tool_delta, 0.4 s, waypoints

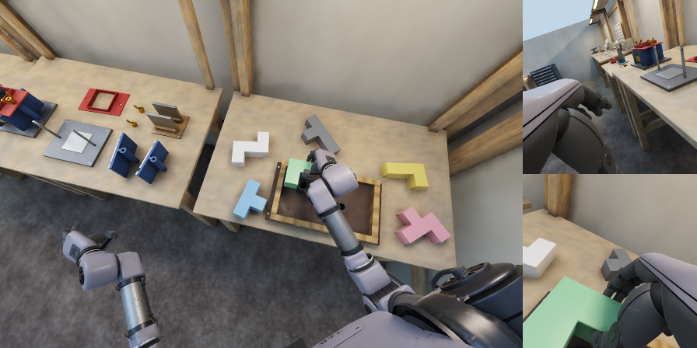R 175 745 315, -23 97 6, 23 0 97, 43, tips 15 17 124, 23 75 125, 5 75 125, -12 43 56, -28 40 51. L -548 755 90, -21 89 40, 92 32 -22, 96, tips 15 12 123, 26 -105 124, 5 -106 125, -16 -106 122, -40 -102 103. Base. Camera 877, 0 93 36, 100 0 0

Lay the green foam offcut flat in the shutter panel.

R496500514502506499485t502512499i499494499m500494498r500499501l500501500 L500500500 B500500500
